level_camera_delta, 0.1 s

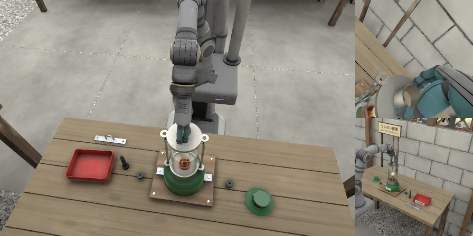R 10 549 362, 0 100 0, -14 0 -99, 39, tips 13 13 104, 18 64 105, 4 65 105. Base. Camera 868, -2 80 60, 100 2 0

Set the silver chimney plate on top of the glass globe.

R501514500500500500485t501512498i500493499m499496499 B500500500
